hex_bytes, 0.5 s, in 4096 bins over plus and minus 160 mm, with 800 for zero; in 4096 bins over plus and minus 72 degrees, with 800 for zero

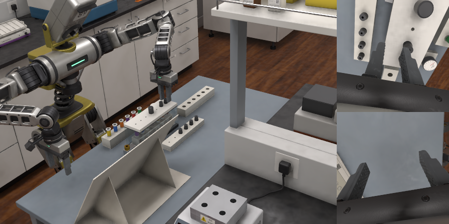R -452 950 1265, 0 100 0, -79 0 61, 80. L -73 900 1639, 0 100 0, -80 0 60, 26. Base. Camera 1071, -3 51 86, 100 7 0

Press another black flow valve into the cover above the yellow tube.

8008008008008008004438644C6AF9800800800C42800800800
